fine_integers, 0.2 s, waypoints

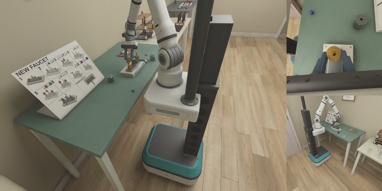R 396 -138 983, -4 54 -84, 100 8 1, 33. Base. Camera -87 745 1457, 31 -70 -64, -93 -35 -8
39594,-13768,98290,-18081,-19677,-5387,3307,0,0,0

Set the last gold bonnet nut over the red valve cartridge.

39602,-13765,96073,-18095,-19722,-5381,2695,2,0,-1
